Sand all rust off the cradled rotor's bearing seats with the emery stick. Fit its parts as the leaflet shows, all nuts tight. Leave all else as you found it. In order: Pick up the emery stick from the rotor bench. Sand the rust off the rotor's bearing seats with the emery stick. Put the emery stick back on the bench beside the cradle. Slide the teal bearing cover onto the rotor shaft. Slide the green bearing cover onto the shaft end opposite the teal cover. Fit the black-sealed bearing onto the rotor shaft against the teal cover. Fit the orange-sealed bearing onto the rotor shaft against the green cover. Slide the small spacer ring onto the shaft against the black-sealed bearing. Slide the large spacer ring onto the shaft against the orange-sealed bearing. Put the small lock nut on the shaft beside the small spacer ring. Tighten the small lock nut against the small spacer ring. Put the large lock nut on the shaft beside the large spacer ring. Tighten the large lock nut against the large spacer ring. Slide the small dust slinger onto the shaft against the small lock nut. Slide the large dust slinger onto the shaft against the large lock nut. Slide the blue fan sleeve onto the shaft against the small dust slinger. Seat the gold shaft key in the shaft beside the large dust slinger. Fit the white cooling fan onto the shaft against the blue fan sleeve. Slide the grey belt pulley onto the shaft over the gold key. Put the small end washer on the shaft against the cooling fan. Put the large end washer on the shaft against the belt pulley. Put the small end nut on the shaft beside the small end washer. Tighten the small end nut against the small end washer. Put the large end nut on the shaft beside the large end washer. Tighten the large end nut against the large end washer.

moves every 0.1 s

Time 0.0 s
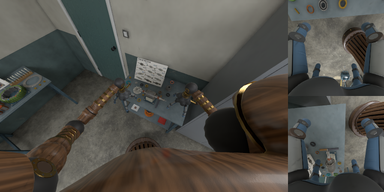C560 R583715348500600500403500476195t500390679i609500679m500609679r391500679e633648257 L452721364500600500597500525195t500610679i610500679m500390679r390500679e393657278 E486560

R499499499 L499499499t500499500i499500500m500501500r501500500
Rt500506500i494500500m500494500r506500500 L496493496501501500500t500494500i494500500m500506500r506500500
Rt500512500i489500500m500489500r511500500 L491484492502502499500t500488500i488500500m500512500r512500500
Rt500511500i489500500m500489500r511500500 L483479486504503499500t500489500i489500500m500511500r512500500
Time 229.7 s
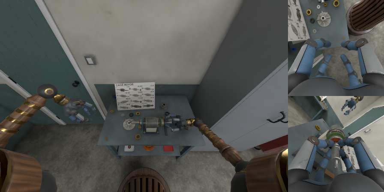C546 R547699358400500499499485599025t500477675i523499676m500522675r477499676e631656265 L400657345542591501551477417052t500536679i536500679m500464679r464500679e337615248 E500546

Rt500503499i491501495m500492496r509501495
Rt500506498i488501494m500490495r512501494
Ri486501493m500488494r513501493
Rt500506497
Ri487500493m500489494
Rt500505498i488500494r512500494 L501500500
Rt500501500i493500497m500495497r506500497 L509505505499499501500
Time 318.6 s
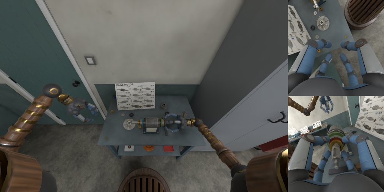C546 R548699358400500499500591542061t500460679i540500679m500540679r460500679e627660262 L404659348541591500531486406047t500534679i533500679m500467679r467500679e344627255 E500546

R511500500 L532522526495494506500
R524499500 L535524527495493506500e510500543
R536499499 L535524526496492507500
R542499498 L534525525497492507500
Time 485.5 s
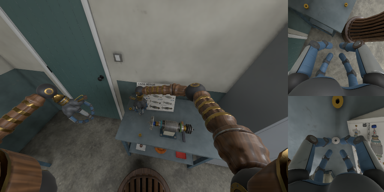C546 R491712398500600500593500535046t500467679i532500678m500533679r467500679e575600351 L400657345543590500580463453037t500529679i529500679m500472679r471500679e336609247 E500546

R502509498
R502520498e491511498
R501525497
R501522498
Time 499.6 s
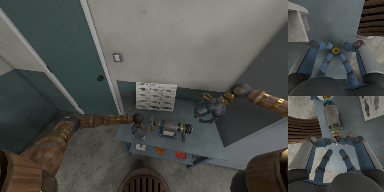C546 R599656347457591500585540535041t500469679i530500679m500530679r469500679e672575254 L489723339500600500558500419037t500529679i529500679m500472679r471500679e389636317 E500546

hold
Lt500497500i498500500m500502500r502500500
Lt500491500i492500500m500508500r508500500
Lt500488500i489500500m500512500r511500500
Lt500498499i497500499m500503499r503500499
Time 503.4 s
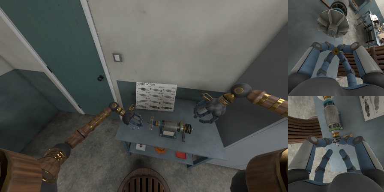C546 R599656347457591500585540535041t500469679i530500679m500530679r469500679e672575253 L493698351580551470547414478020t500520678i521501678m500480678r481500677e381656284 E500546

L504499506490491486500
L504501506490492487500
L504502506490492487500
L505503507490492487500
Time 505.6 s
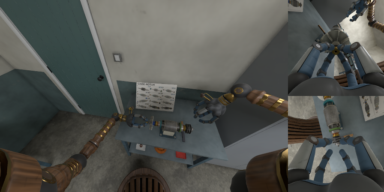C546 R599656347458591500585540535041t500469679i530500679m500530679r469500679e672575254 L504699358599501483504402518020t500520678i520500678m500480678r481500677e402672274 E500546

L505500498t500489494i486501492m502514492r510501495
Li486501493m502514493
Lt500488493i484501491m502516491r513501493
Lt500486492i482501490m502518490r515501492
Lt500484491i480500488m502521488r518500490
hold
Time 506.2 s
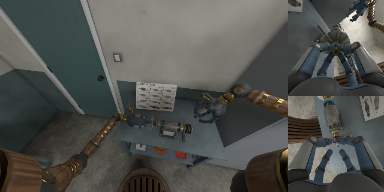C546 R599656347457591500585540535041t500469679i530500679m500530679r469500679e672575254 L505699358599501483504402518020t500520678i520500677m500480677r480500677e403672274 E500546

L501500499501499500500t500483490i477501486m502523486r520500489
L501500499507500498500t500481489i476501485m502525485r522501487e500500501
L500500499516500497500i475501485m502525484
L501499499532500494500e525510492
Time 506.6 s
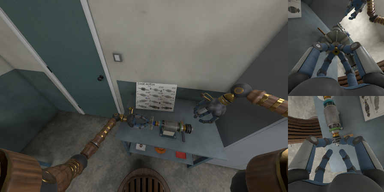C546 R599656347457591500585540535041t500469679i530500679m500530679r469500679e672575254 L505699358599500484501400507020t500520678i520500677m499480677r480501677e403672274 E500546

L501499499546500492500t500481488m503525484r522500487e545517485
L501499499549500491500r523500487e546515487
L501500499548500492500e531509493
L500500499548500492500
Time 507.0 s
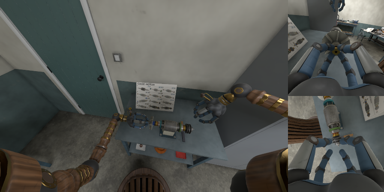C546 R599656347457591500585540535041t500469679i530500679m500530679r469500679e672575254 L505699358599501484490426434019t500520678i520500677m499480677r480501677e420678268 E500546

L500500499548500491500
L500500499548500491500
L500500499548500492500
L500499499548500492500e499499502
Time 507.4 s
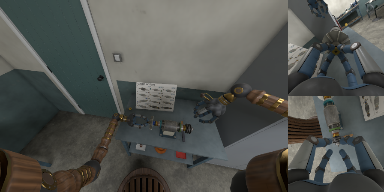C546 R599656347458591500585540535041t500469679i530500679m500530679r469500679e672575254 L505699358599500484484490402019t500520678i520500677m500480677r480501677e422679268 E500546

L500499499548500492500
L500500499548500492500
L500500499547500491500
L500499499547500491500
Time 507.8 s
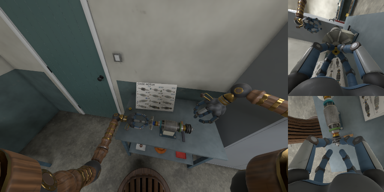C546 R599656347458591500585540535041t500469679i530500679m500530679r469500679e672575254 L505699358599500484487558420019t500520677i520500677m500480677r481501677e423679268 E500546

L500499499548500492500e498499503
L500499499548500492500t500481489i475502484m503525484r522499487
L500499499548500492500
R499499499 L500500499548500492500t500482489i476502485m503524485r521499488
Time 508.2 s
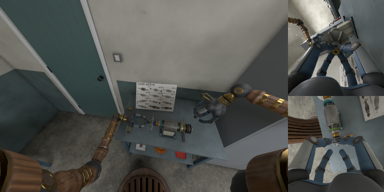C546 R599656347458591500585540535041t500469679i530500679m500530679r469500679e672575254 L505699358599500484496598479020t500520678i520501677m500480677r481500677e424679267 E500546

L500500499535500494500t500491496i488501494m501512494r510500495
L499500499515500497500t500501500i500499500m499500500r500501500
Lt500501500i501500500m500499500r499501500
L500499499498500501500t500502500i501500500m500499500r499500500
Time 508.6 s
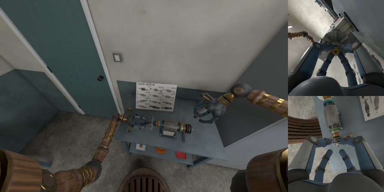C546 R599656347457591500585540535041t500469679i530500679m500530679r469500679e672575254 L505699358599500484500600500024t500521678i522500678m500478678r479500678e424679267 E500546

L500499499485500503500t500502499i501500499m500499499r498500499
L499500499467500505500t500503499i503500499m500498499r497500499e495499503
L499500499456500507500m500497499r497500499
L498499499453500508500t500502500r498500500
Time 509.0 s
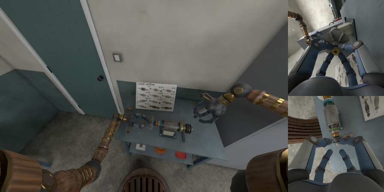C546 R599656347457591500585540535041t500469679i530500679m500530679r469500679e672575254 L505699358599500484492587451029t500524677i525500677m500476677r476500677e423679268 E500546

L499499498453500508500t500501501i501500501m500498501r498500501
L499499499454500508500t500502501i502500501m500498501r498500501e495498503
L499499499454500508500t500502501i502500501m500498501r498500501
L498499499453500508500t500502501r498500501
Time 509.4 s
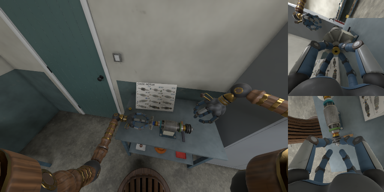C546 R599656347457591500585540535041t500469679i530500679m500530679r469500679e672575254 L505699358599500484485532407033t500526678i527500678m500474678r474500678e422679268 E500546

L500500498453500508500i501500501m500499501r498500501
L500500499453500508500m500499501e495498503
L499499499453500508500
L498499499454500508500
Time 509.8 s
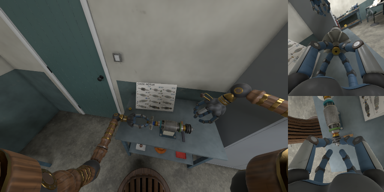C546 R599656347457591500585540535041t500469679i530500679m500530679r469500679e672575254 L505699358599500484485461409035t500527679i527500679m500472679r473500678e421679268 E500546

L499499499454500508500
L499499499453500508500e496499502
L499499499453499508500
L499499499454499508500
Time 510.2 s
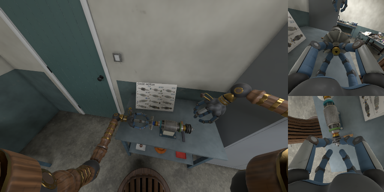C546 R599656347457591500585540535041t500469679i530500679m500530679r469500679e672575254 L505699358599500484493410457035t500527679i527500679m500472679r473500678e421678268 E500546

L499499499454500508500e495498503
L499500499453500508500
L498500499453500508500
L499499498453500508500e495498502
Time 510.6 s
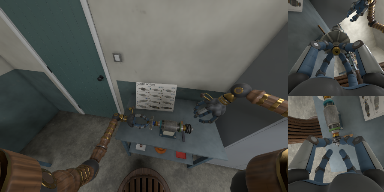C546 R599656347457591500585540535041t500469679i530500679m500530679r469500679e672575254 L505699358599500484505404527035t500527679i527500679m500472679r473500678e420678268 E500546

L499499498454500508500
L499499499466500506500
L499499499485500503500
hold
